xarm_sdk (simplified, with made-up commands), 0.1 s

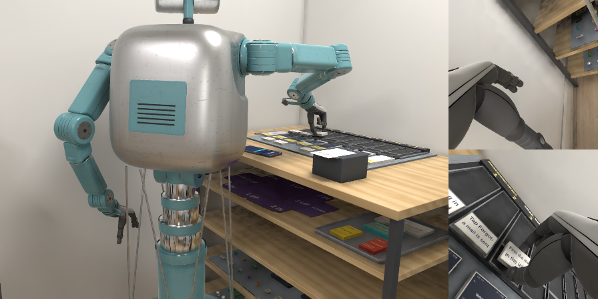R 594 -362 881, 2 -17 -99, 80 -59 11, 17, tips 15 25 124, 15 70 125, 6 45 63. L 100 270 532, 14 0 -99, -99 0 -14, 96, tips 15 12 123, 21 -106 124, 4 -106 125. Base. Camera -1183 -568 1200, 92 32 -22, 33 -94 1
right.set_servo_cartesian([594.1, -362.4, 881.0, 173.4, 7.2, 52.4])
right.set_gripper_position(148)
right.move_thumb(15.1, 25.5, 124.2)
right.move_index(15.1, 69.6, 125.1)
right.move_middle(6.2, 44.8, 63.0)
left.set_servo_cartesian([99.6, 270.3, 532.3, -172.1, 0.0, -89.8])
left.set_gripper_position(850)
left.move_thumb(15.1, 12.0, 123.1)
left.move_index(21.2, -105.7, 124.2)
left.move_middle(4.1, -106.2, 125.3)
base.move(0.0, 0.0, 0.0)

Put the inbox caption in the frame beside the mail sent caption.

right.set_servo_cartesian([594.8, -361.4, 873.1, 172.4, 7.9, 52.8])
right.set_gripper_position(16)
right.move_thumb(16.1, 34.5, 122.4)
right.move_index(16.2, 59.7, 123.1)
right.move_middle(6.2, 44.9, 63.0)
left.set_servo_cartesian([99.6, 270.4, 532.2, -172.1, 0.0, -89.8])
left.move_middle(4.1, -106.1, 125.3)
base.move(-0.2, 0.0, 0.0)
